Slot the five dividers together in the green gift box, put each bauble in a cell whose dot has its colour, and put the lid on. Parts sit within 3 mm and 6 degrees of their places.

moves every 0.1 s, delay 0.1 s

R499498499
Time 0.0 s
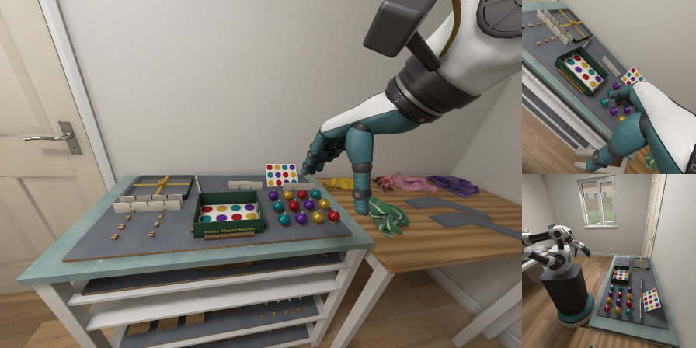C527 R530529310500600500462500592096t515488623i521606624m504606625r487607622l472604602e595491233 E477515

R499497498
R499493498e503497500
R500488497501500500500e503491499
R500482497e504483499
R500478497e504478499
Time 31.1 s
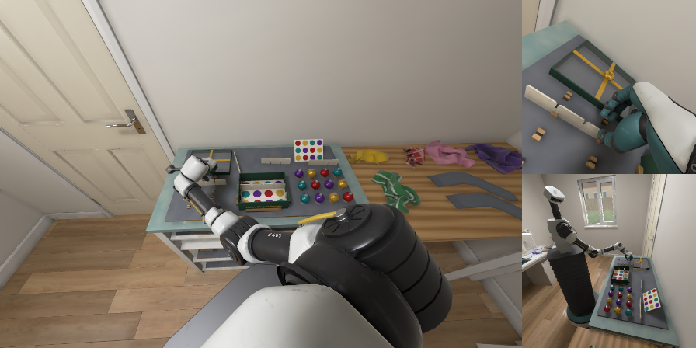C549 R437657388500600509494491599019t515530624i524563625m506563626r490540566l479539560e488614295 E458549

hold
R501498498
hold
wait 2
R501507497t500504500i500496500m500494499
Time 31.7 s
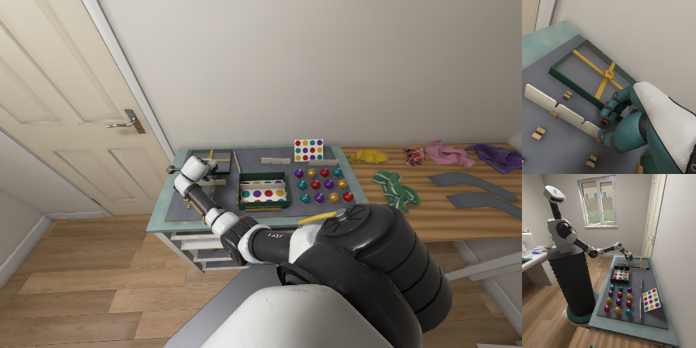C549 R437657388499600509494491599019t515530624i524563625m506563626r490540566l479539560e488614295 E458549

R501515496
R501519496t500504500i500495500m500495500
R500514498t500504500i500495500m500496500
R500507499500500500500t500504500i500495500m500496500
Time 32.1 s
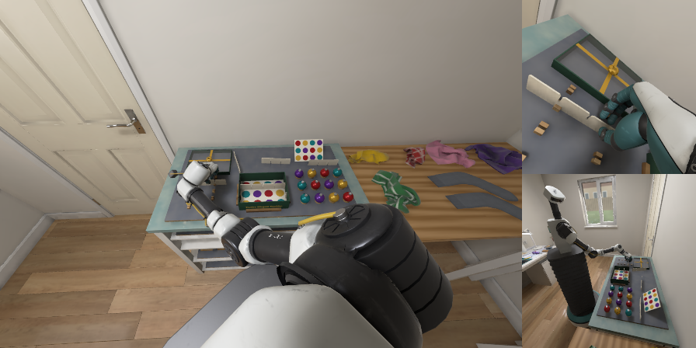C549 R438663387500600509494491599009t515534624i524559625m506558625r490540566l479539560e489614295 E458549

Rt500504500i500495500m500495500
Rt500504500i500495500m500495500
Rt500504500i500495500
Rt500502499i499499499m500499499
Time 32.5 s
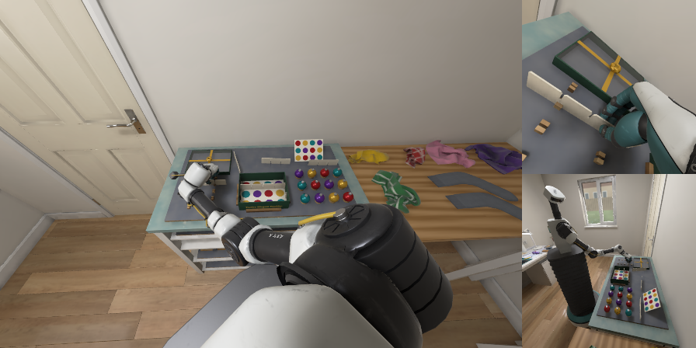C549 R438664387500600509494491599000t515538625i524553626m506553626r490540566l479539560e489614295 E458549

R500497499t501508497i498497498m500497498r500500498l500500498
R500487499t502514494i498495497m499494496r500500497l501500497
R501474499t502515494i498494497
R508459496i499493498m499493497r500500497l501501497
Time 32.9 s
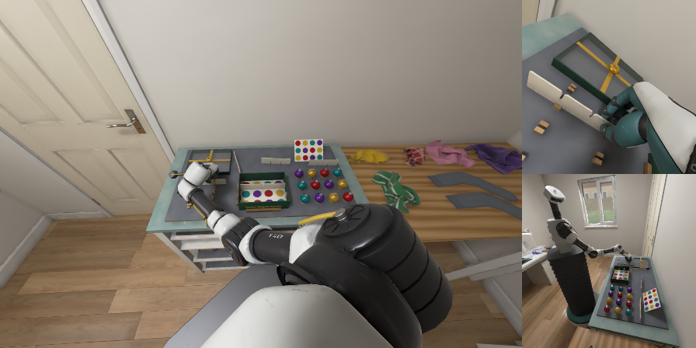C549 R438662387500600509494491599000t515540624i523553625m506552625r490540564l479539558e489614295 E458549

R518454493r500500497
R534462489500500501500i499493497l500500498
R548476486i498493497m500493496r500500497l500500498
R557487483500500502500
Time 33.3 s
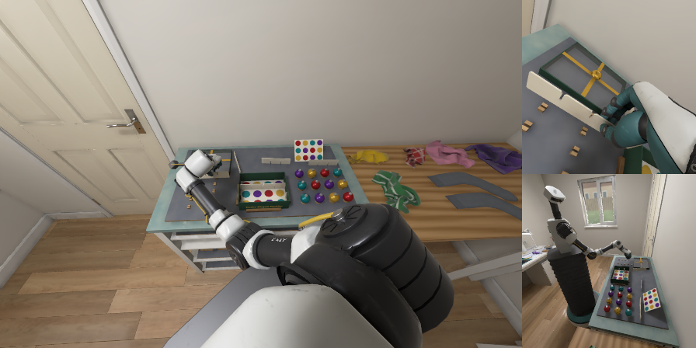C549 R446648385498600509494491599000t515540623i524552625m506552625r490540561l479540555e492617292 E458549

R559490483500500502500r500501497l500501498
R559492483500500502500
R558492483499500501500
R558493483499500502500t501513495r499501498l500501498
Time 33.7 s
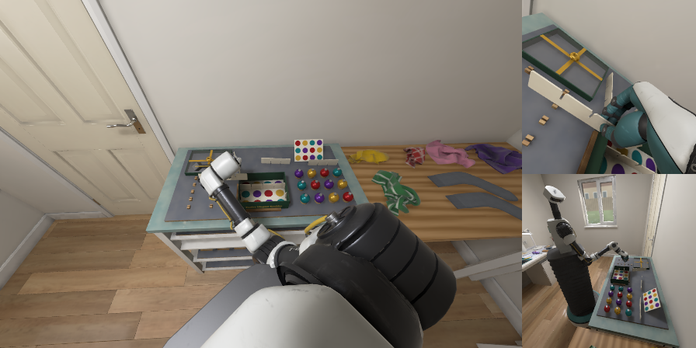C549 R468644379496599509495491599000t515540623i523553625m506552625r490541558l479540553e509626287 E458549

R558492483
R557493483500500502500
R557492483
R552493485500500502500r500502499
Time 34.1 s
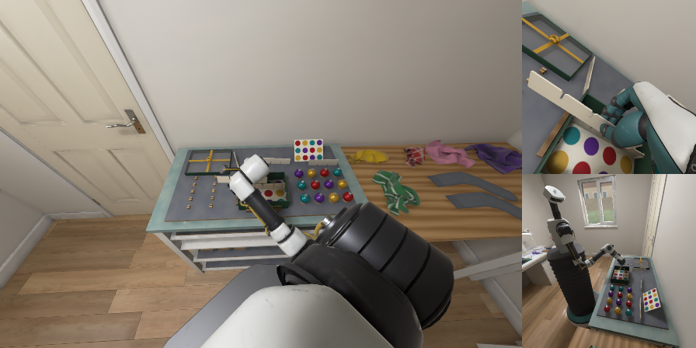C549 R490642372493599509495491599000t515540623i523552625m506552625r490542556l478541551e535629285 E458549

R546494487
R538499488
R526508491499500501500
R514514494
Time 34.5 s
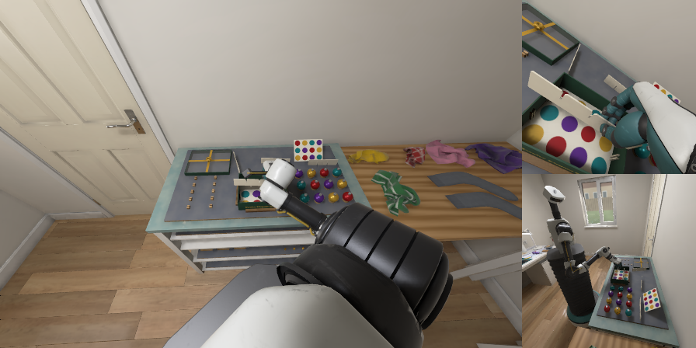C549 R507641367491599509495491599000t515540623i523552625m506552625r490543556l478541551e569618287 E458549

R504511498
hold
hold
hold
